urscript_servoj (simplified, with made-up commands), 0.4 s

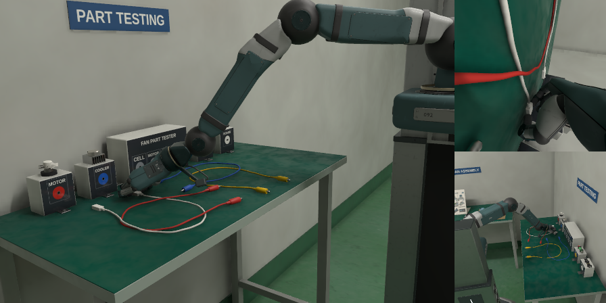R joints 61 74 71 -25 -67, 409 -676 802, -20 -78 -60, 97 -23 -3, 10, tips 17 29 106, 18 64 106, 6 43 73. Torso joints 668. Base. Camera 1104 96 1148, -80 -54 -24, -55 83 -3
servoj([1.0603, 1.2860, 1.2405, -0.4343, -1.1767])
rq_move(229)
set_thumb([0.017, 0.029, 0.106])
set_index([0.018, 0.064, 0.106])
set_middle([0.006, 0.043, 0.073])
set_torso([0.668])
set_base([0.000, 0.000, 0.0000])

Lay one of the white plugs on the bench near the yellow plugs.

servoj([1.0595, 1.3003, 1.2305, -0.4394, -1.1760])
rq_move(215)
set_thumb([0.018, 0.028, 0.107])
set_index([0.017, 0.067, 0.109])
set_middle([0.006, 0.044, 0.074])
